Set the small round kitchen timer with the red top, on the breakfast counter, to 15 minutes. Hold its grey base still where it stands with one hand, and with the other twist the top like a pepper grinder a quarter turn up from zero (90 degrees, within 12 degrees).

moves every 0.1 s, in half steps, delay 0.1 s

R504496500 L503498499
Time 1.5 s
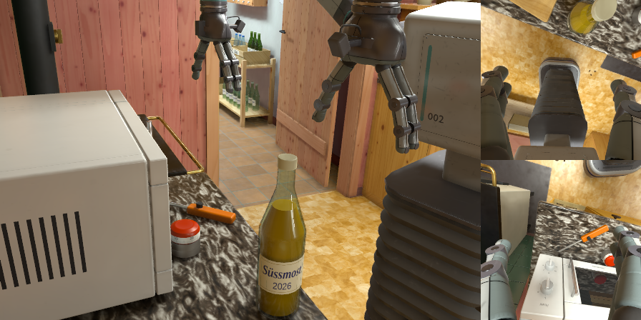C523 R482555503500600500563500423126t500425646i512574647m488574647e542489576 L539547396500600500436500577126t500575645i512426647m488426647e620501350

R503502499 L503502499e494512498
R501514498e495510492 L503516499e487538491
R501532498e496524488 L501532498e481564485
R501544498501500498500e498536489 L500548496501500498500e477578480
R501552498e498542489 L500554496e479580482
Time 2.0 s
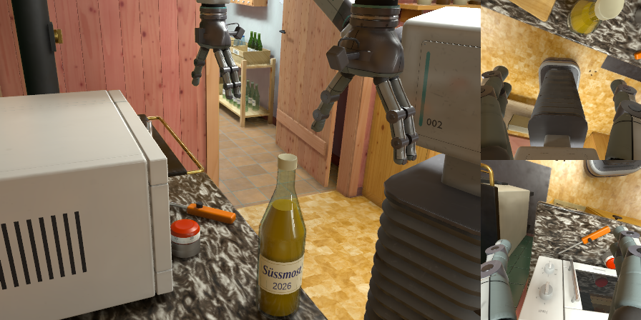C523 R481561503501600500564500423126t500425646i512574647m488574647e542492575 L538552396500600500436500577126t500575645i512426647m488426647e619508349

R503552499e499542490 L503554499e479580482
R503544499e501542491 L504546500e479570484
R504536500e501540491 L504536500e481562485
R504536500e500538488 L504536500e480562487
R504538500e500540488 L504538500e478564486
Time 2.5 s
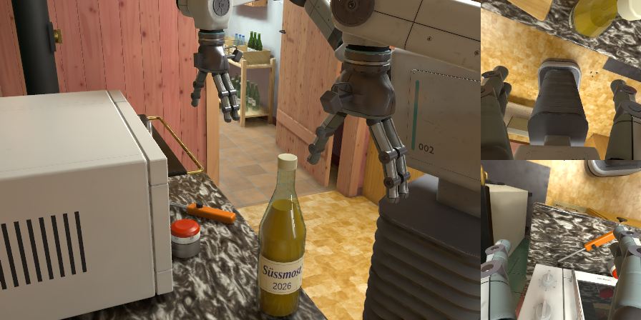C523 R481574503501600500563499423126t500425646i512574647m488574647e543502573 L538565395501600500436500577126t500575645i512426647m488426647e614527344

R503538499e502540489 L502540501e480562487
R504534500e503540488 L502536501e480560487
R504536500e506540487 L504536500e478564486
R505534503e509542487 L506532502e475566487
R505524503e513542487 L508524503e474564488
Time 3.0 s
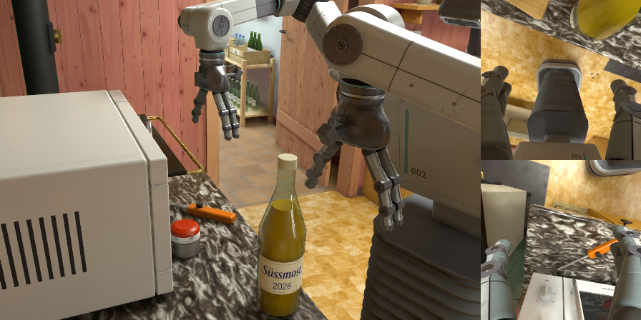C523 R481584503501600500564500423126t500425646i512574647m488574647e545512571 L538576395501600501436500577126t500575645i512426647m488426647e609543340

R507510504499500502500e514528490 L507510504499500502500e478546493
R506496502 L506494502e488520500
hold
L506498502
hold
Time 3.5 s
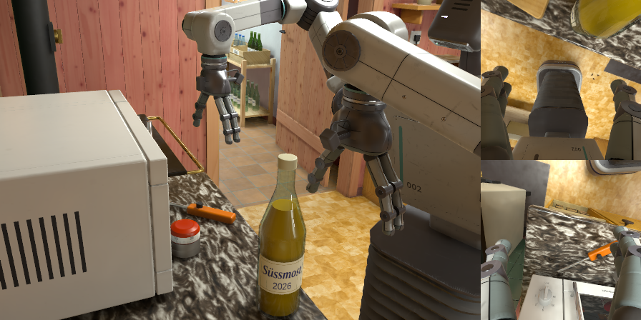C523 R482586503500600500564500423126t500425646i512574647m488574647e549518570 L539577396500600500437500577126t500575645i512426647m488426647e606552338

hold
R500500486501486503500t500505500i500495500m500495500e473520504 L510498507498502506500t500494500i500506500m500506500e509486497
R500500474500470504500t500511500i500489500m500489500e458540513 L521492519495504511500t500489500i500511500m500511500e522468495
R501502462498452506500t500504502i500498501m500498501e449544512 L531486529494506517500t500489500i500511500m500511500e529456495
R501502458497444508500t500511503i500492502m500492502 L529488536491508521500t500490500i500511500m500511500e527458498
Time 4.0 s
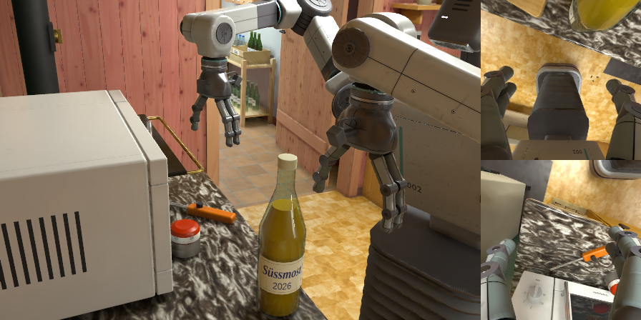C523 R481587500499600499574501432116t500433646i512566647m488566647e546522572 L541577398495600498438499578115t500567646i512435647m488435647e608549338

R500504448497434508500t500501499i500497499m500497499 L527490539492510523500t500493500i500504500m500504500e521466501
R501504443498430511500t500500498i500499499m500499499 L519494541491510525500i500504500m500504500
R500506441498428511500t500498497i500500498m500500498 L507498540490510527500t500500501i500504500m500504500
R502506442498428511500t500502500i500498500m500498500 L498502539490510527500t500504500i500501500m500501500
R502506442500428512500t500513502i500489501m500489501 L491504540490510527500t500500499
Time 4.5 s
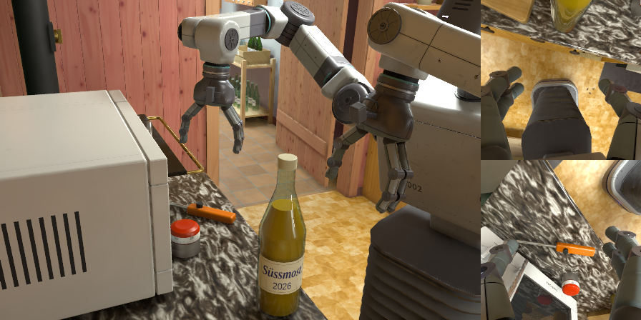C523 R481588486492600495599507486111t500435646i512563647m488563647e534530572 L545576408473596490446493584099t500559646i512443647m488443647e612540338

R503504444500428512500t500502500i500499500m500499500 L484508540490510527500t500491500i500507500m500507500
R504502446500430512500t500498499i500502499m500502499 L478512538490510527500t500498500i500500499m500500499
R504504446500428512500i500505499m500505499 L470516535490512527500i500499500m500499500
R503504447500430514500t500497499 L465518532490512527500t500503499
R501504446500428514500 L459522531490510527500
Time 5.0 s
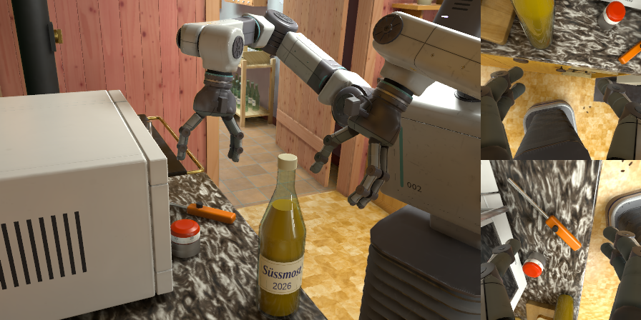C523 R480590472488599488586517548108t500437646i512562647m488562647e522535567 L538579418450586485456490589097t500558646i512444647m488444647e608537342

R502504449500428514500 L454524530490510527500
R501504451502428516500 L450526530488510526500
R503502452502428516500 L448530526490510527500
R502502453502428516500 L447530523491510525500
R502502453501428517500 L448534519491510525500
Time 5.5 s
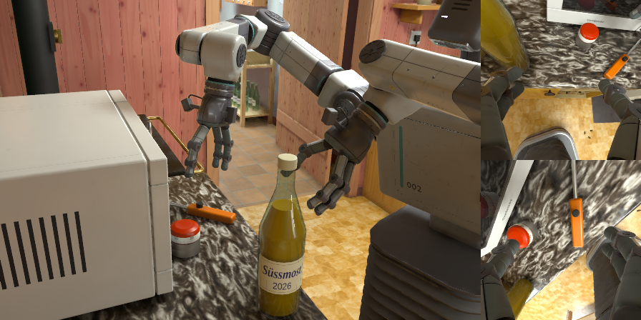C523 R480592458485597481538524589109t500436645i512562647m488562647e516534561 L524586425431570483467490594098t500558645i512443647m488443647e601537348

R499502457501430517500 L446534517491510525500e473508520
R500502460501430517500 L445536515491510525500
R499502461502430518500 L446536513489510524500
R496498462501428520500 L447536511488510526500
R497500465501428520500 L449538510490510527500
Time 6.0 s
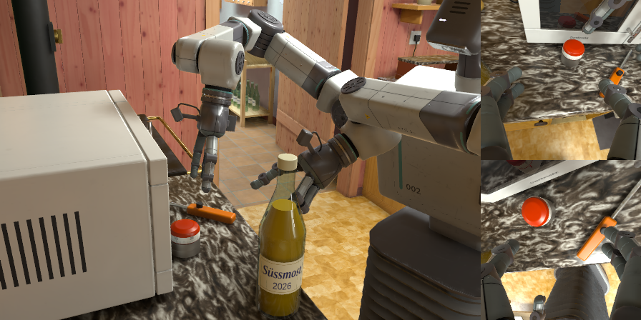C523 R479593447485595473474523594109t500436645i512562647m488562647e511534555 L509595429416553484477492597098t500558645i512443647m488443647e594540354

R496502469500430522500 L451542506491510525500
R494502472500430522500 L450544504491510525500
R492500476501436520500 L455542500492508523500
R492498478501446517500 L463536498491508521500
R495498482500456514500 L473528497494506517500
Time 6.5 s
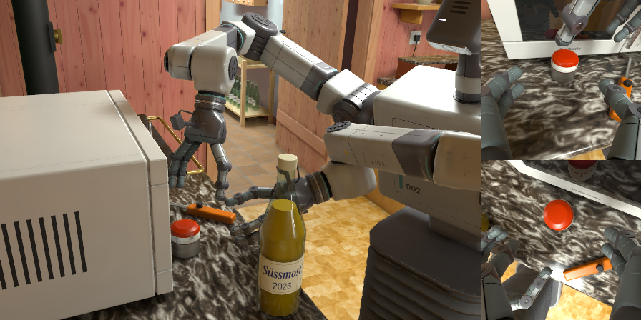C523 R477594440487593465423512563109t500436645i512562647m488562647e508536552 L495606430406533488486496599098t500558645i512443647m488443647e586547359

R493500486500466512500 L481522497495506516500
R488500485500482507500 L489516498495504511500e492508509
R485498486 L494510498e494496513
R492496490500498500500 L498502499498502503500e497494508
Le499502502
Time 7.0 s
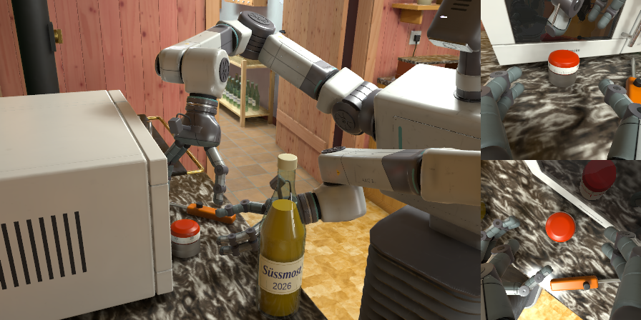C523 R473594436488592463411506546109t500436645i512562647m488562647e506535549 L491611430403523490490500600098t500558645i512443647m488443647e584550361

hold
hold
hold
hold
R504494500 L503494499
L506494499
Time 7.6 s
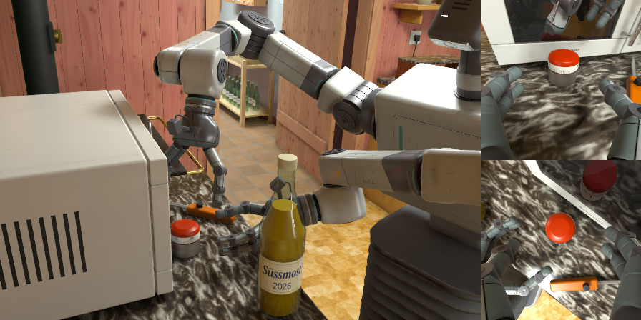C523 R473595435488592463411507545109t500436645i512562647m488562647e505535548 L491611430403522491491500600098t500558645i512443647m488443647e584550361

R504494500
L504496500
hold
hold
R503512495t500507500i500496500m500496500 L487508499502498501500t500493500i500504500m500504500e490498515
R502530489499502502500t500512500i500490500m500490500 L469518499t500487500i500509500m500509500e481494533
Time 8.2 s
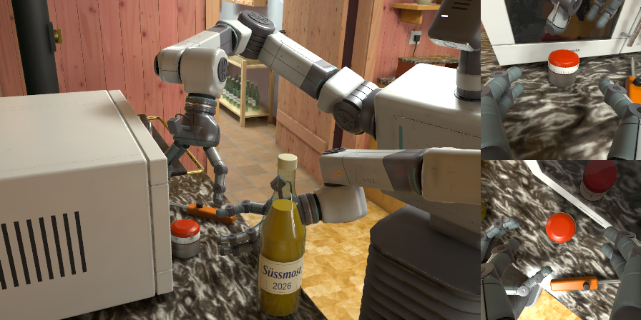C523 R474594436488592463411507545109t500436645i512562647m488562647e506535548 L491611430403522491491500600098t500558645i512443647m488443647e584550361

R499546483t500512500i500488500m500488500 L452522500t500487500i500511500m500511500e478496538
R496550481t500508500i500488500m500488500 L444522497i500511500m500511500e479500536
R498544482i500488500m500488500 L450516496i500511500m500511500e481506533
R500534486t500503500i500488500m500488500 L460510496t500497500i500512500m500512500e486510522
R500522488t500505500i500488500m500488500 L472504499t500495500i500512500m500512500e490508515
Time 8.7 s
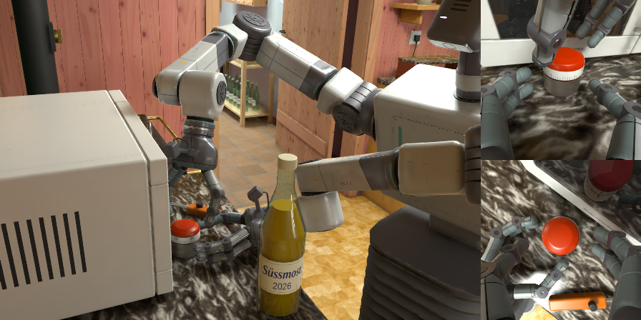C523 R473605432488592463412507546080t500450645i512547647m488547647e503535544 L479616429403522490490499599070t500545645i512457647m488457647e579549370

R500514493t500508500i500488500m500488500 L482502498t500493500i500512500m500512500e493506510
R502504497t500509500i500488500m500488500 L493498500t500489500i500505500m500505500
Rt500509500i500495500m500499500 L500498500t500492501i500499500m500506500
Rt500511500i500501500m500501500 Lt500492499i500508498m500508498
Rt500512500 Lt500485497i500518496m500517496
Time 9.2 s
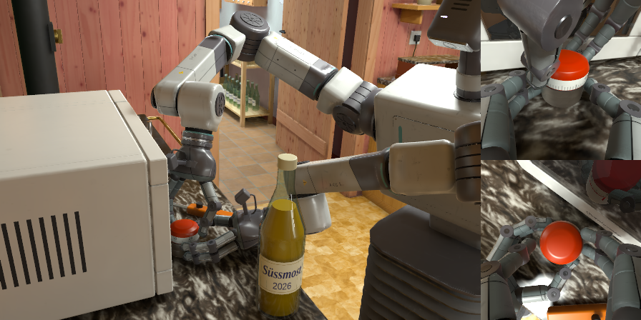C523 R472609430487592462412507546057t500460646i512533647m488534647e502534541 L475617429403522490490499599053t500537646i512466647m488467647e578550372

Rt500501499i500496499m500496499 Lt500476493i500524494m500523494
Rt500506498i500488498m500488498 Li500521494m500521494
Rt500515496i500480496m500480496 Lt500474492i500522494m500521494
Rt500521494i500479495m500478495 Lt500474493
R506498499500502500500t500521494m500480496
R506498499500514500500t500524493i500478495m500478495
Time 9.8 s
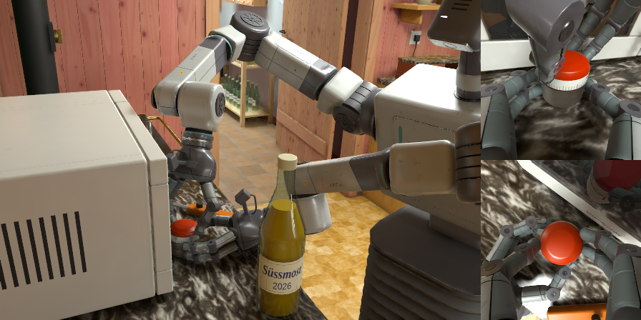C523 R472609430487592462412506546048t500467645i512531646m488533646e502535541 L475617429403522490490499599050t500537645i512469646m488470647e578550372

R506498499500528500500
R507498497500544500500
R507498497500558500500
R508498498500568500500e516442446
R507498497500574500500
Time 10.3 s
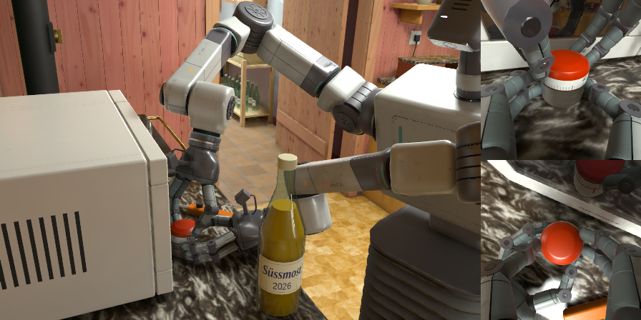C523 R472609430477592467427506568048t500467645i512531647m488533647e504527537 L475618429403522491491499600050t500536645i512468647m488469647e578550372

R507498497501576498500e503464436
R507498497499576497500e488492445
R505498496498578499500e477510447
R505498496500578500500e472518444
R505498496500578500500e468528443
